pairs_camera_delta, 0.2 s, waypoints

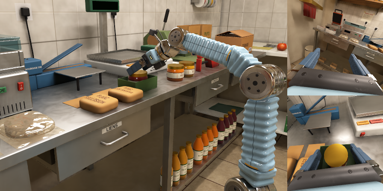R -23 -108 1046, -70 41 59, 54 -25 80, 94. L 119 184 244, -94 -4 34, 32 -38 86, 94. Camera 1206, 1 -95 -31

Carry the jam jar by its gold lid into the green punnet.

R: position x=+15 y=-19 z=-16 rotation rx=+0.1 ry=+0.0 rz=+0.1 | L: position x=+0 y=+0 z=+0
